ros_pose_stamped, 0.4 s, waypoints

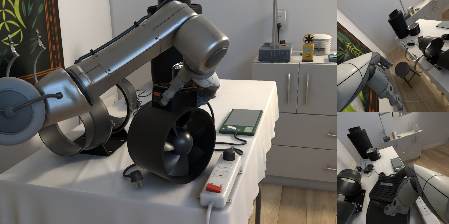R 670 -665 938, 24 68 -70, 89 -44 -13, 77, tips 11 4 134, 25 96 135, 6 97 135, -11 97 131. L 635 -43 1139, 0 0 -100, -100 0 0, 104, tips 9 10 133, 25 -112 135, 6 -113 135, -11 -113 131. Camera -156 -943 1184, 89 33 -31, 33 -94 -5
right_pose: {position: {x: 0.6702, y: -0.6648, z: 0.9381}, orientation: {x: -0.797, y: -0.462, z: -0.296, w: 0.253}}
right_gripper: {position: 0.0767}
right_thumb: {thumb_x: 0.0109, thumb_y: 0.0036, thumb_z: 0.1339}
right_index: {index_x: 0.0247, index_y: 0.0961, index_z: 0.1355}
right_middle: {middle_x: 0.0064, middle_y: 0.0969, middle_z: 0.1354}
right_ring: {ring_x: -0.0111, ring_y: 0.0972, ring_z: 0.1314}
left_pose: {position: {x: 0.6347, y: -0.0425, z: 1.1394}, orientation: {x: 0.707, y: -0.707, z: -0.002, w: 0.000}}
left_gripper: {position: 0.1037}
left_thumb: {thumb_x: 0.0088, thumb_y: 0.0099, thumb_z: 0.1331}
left_index: {index_x: 0.0249, index_y: -0.1125, index_z: 0.1348}
left_middle: {middle_x: 0.0065, middle_y: -0.1125, middle_z: 0.1353}
left_ring: {ring_x: -0.0114, ring_y: -0.1133, ring_z: 0.1313}

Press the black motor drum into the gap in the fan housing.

right_pose: {position: {x: 0.6913, y: -0.6674, z: 0.9574}, orientation: {x: -0.830, y: -0.372, z: -0.304, w: 0.284}}
right_gripper: {position: 0.0616}
right_thumb: {thumb_x: 0.0149, thumb_y: 0.0510, thumb_z: 0.1259}
right_index: {index_x: 0.0235, index_y: 0.0660, index_z: 0.1325}
right_middle: {middle_x: 0.0062, middle_y: 0.0798, middle_z: 0.1334}
right_ring: {ring_x: -0.0110, ring_y: 0.0905, ring_z: 0.1314}
left_pose: {position: {x: 0.6351, y: -0.0425, z: 1.1392}, orientation: {x: 0.707, y: -0.707, z: -0.001, w: 0.000}}
